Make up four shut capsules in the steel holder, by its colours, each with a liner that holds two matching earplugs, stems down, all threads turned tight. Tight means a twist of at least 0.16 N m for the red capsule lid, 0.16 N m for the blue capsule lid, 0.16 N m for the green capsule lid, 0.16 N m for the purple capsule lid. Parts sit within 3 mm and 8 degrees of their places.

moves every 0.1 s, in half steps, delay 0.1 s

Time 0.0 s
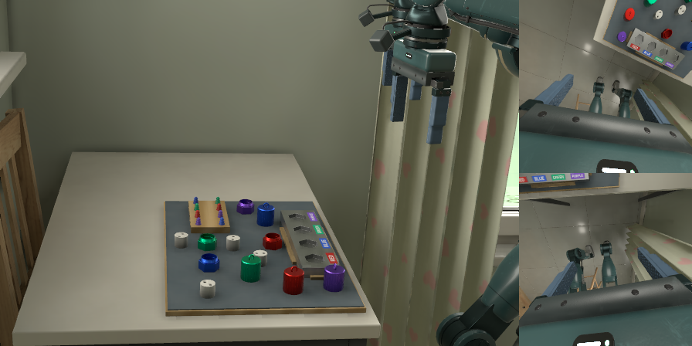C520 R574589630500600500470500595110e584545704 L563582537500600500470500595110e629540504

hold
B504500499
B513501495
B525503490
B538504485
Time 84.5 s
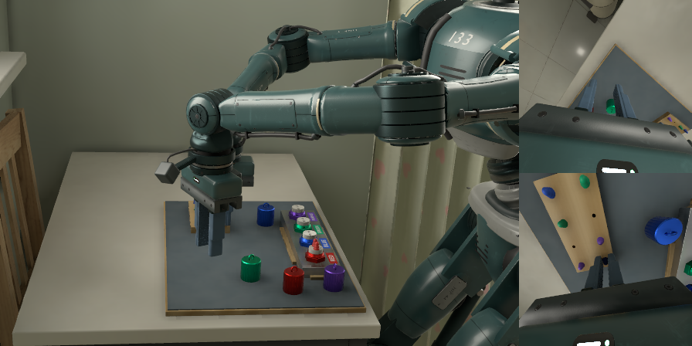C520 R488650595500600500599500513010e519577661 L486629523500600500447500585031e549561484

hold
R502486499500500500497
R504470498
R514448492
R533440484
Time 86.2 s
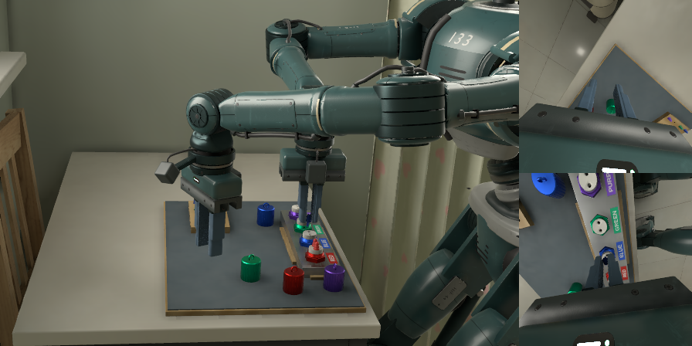C520 R528638574500600500599500512010e517572648 L486629523500600500447500585031e549561484

hold
hold
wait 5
R500504500
R501508497
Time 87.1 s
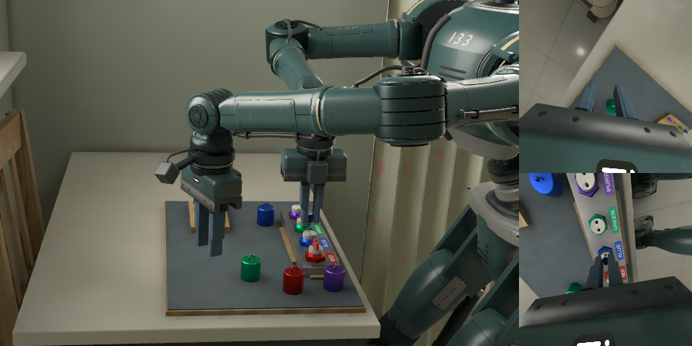C520 R528638574500600500599500512010e517572648 L486629523500600500447500585031e549561484

R501510497
R502508499
R500506500
R500506500
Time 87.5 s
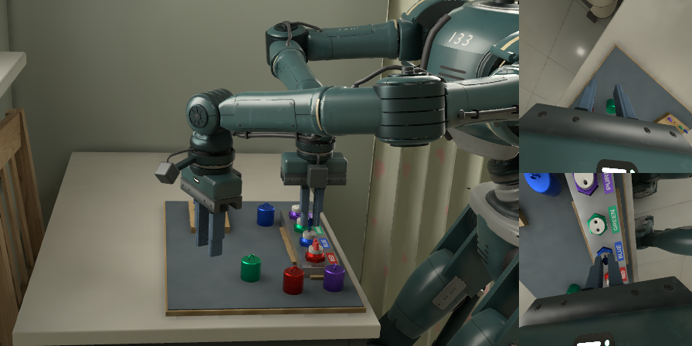C520 R529640574500600500599500512010e517573648 L486629523500600500447500585031e549561484

R500508500
R500510500
R498512501
R498512501
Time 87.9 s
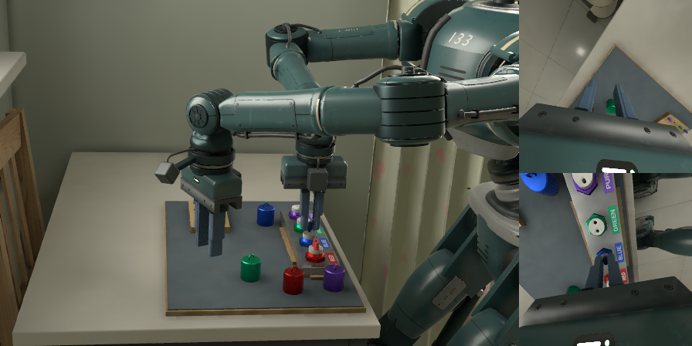C520 R529642574500600500599500512010e517574648 L486629523500600500447500585031e549561484

R500510500
hold
hold
R500502500500500500507
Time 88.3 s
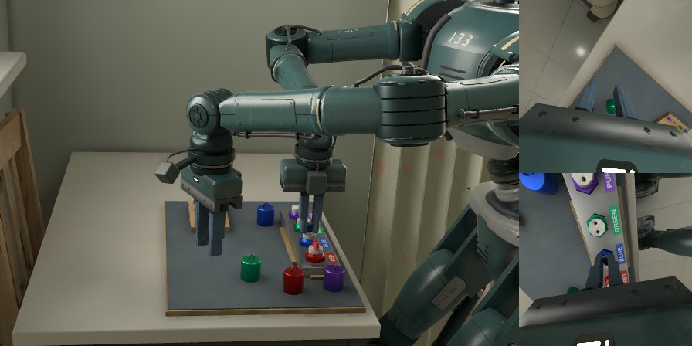C520 R528643574500600500599500512010e517574648 L486629523500600500447500585031e549561484

hold
hold
hold
R500500500
R500488500
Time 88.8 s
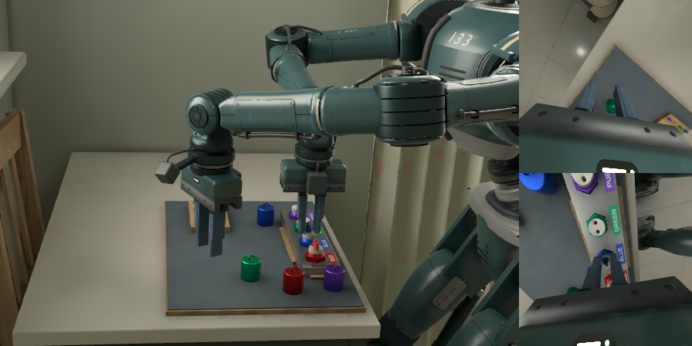C520 R528643574500600500599500512017e517574648 L486629523500600500447500585031e549561484

R498470501
R494452506
R486446512500500500505
R467460527500500500500
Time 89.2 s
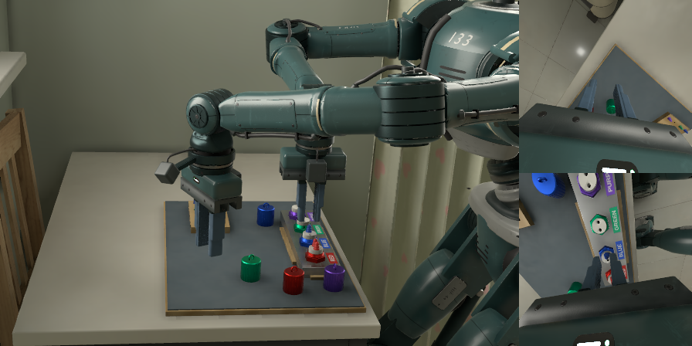C520 R528636575500600500599500512017e517572649 L486629523500600500447500585031e549561484

R448480542
R429496557
R417500566
R411500571
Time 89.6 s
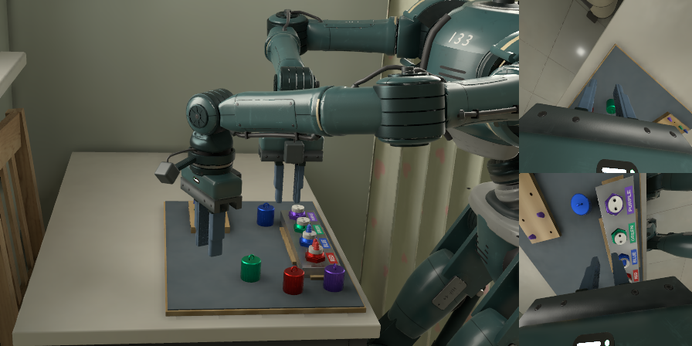C520 R516632584500600500599500512022e517568658 L486629523500600500447500585031e549561484

R411500571
R413500570
R413502570
R411514571
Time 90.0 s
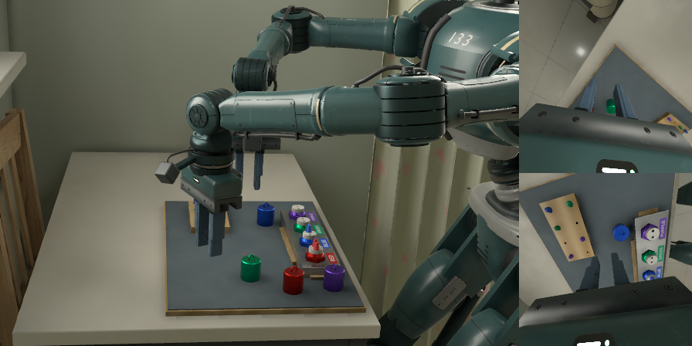C520 R498632599500600500599500513022e520568670 L486629523500600500447500585031e549561484

R413528570
R418544568
R426550561
R445542546
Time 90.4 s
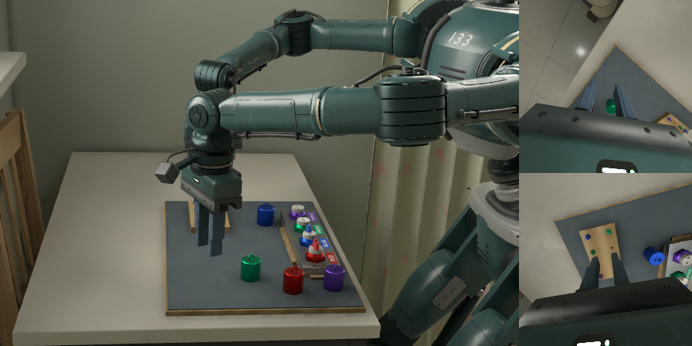C520 R480639614501600500599499512022e522570675 L486629523500600500447500585031e549561484

R467526527
R485512510
R495504503
hold
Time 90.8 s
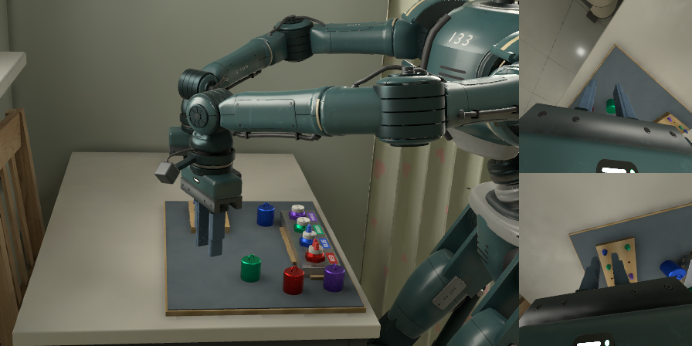C520 R474644619500600501599500513022e522573675 L486629523500600500447500585031e549561484

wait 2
R500504500
R500508500
R500516500
R500520500
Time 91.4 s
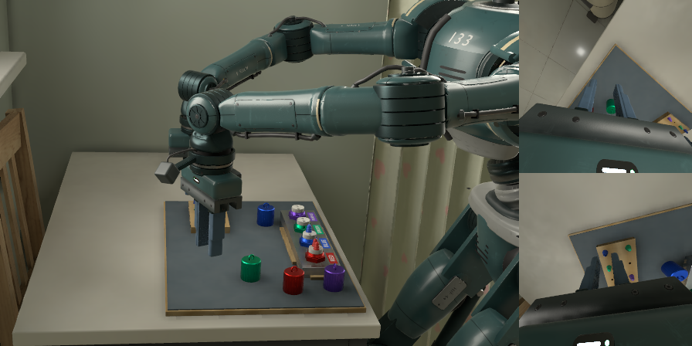C520 R473645619500600501599500512022e522574675 L486629523500600500447500585031e549561484

R500522500
R500522500
R500518500
R500512500
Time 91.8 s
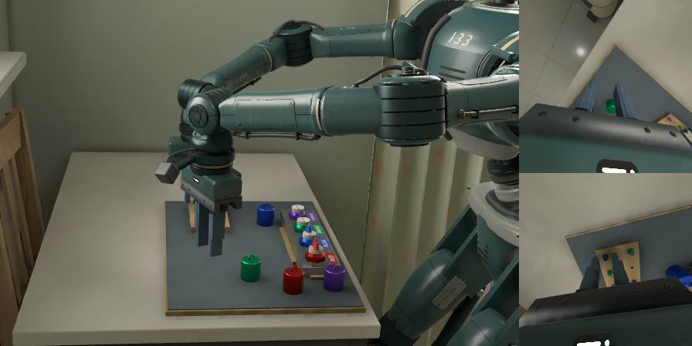C520 R474650619500600501599500512022e522576674 L486629523500600500447500585031e549561484

R500504500498500501500
R500502500
R500502500500500500486
hold
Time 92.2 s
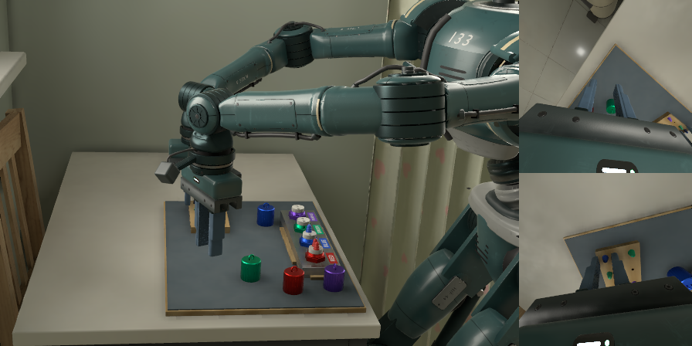C520 R473650619500600500599500512017e522576674 L486629523500600500447500585031e549561484

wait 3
R500502500500500500497
hold
hold
R500488500
R504470498
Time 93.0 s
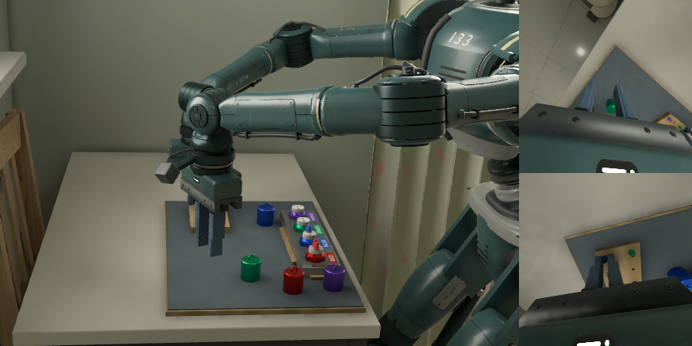C520 R473650619500600500599500512010e522576674 L486629523500600500447500585031e549561484

R516440487e497462506
R533422473e497454506
R551426456e499466503
R568446440e497474495
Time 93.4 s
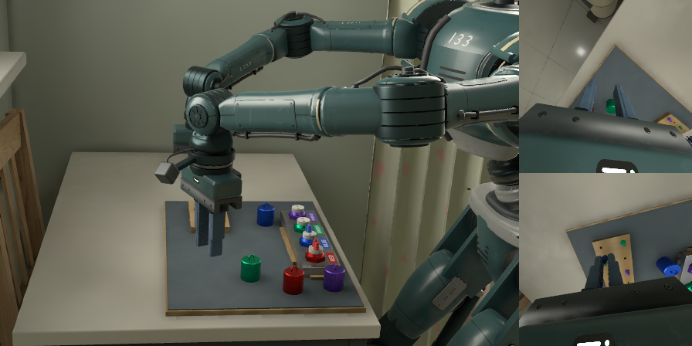C520 R477640616499600500599501512010e522570676 L486630523500600500447500585031e549561484

R578472430e492484482
R581492428
R581496428
R581498428
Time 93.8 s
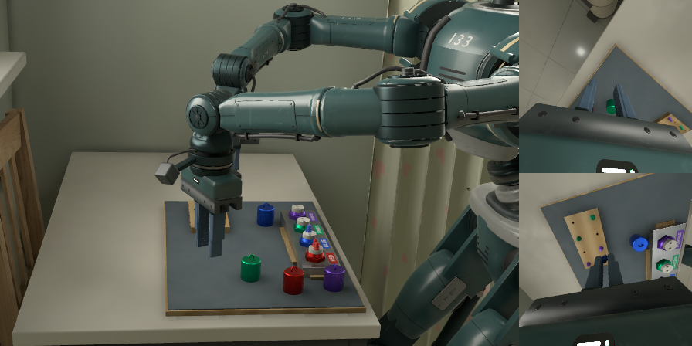C520 R492632603499600500599501512010e521567672 L486630523500600500447500585031e549561484

R581500428
R581502428
R581502428
R580502429
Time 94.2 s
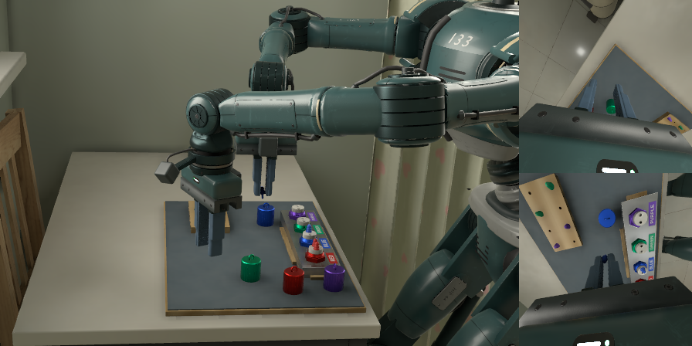C520 R509632588499600500599501512010e518567662 L486629523500600500447500585031e549561484

R577502433
R569504439
R551516456
R532528471
